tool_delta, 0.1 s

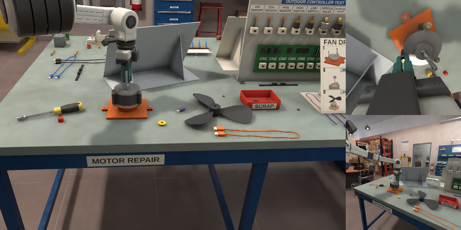R -159 490 1100, 0 100 -1, -21 -1 -98, 9. Base. Camera 1479, 2 51 86, 100 -4 0

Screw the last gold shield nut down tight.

R500500500501501502510 B500500500
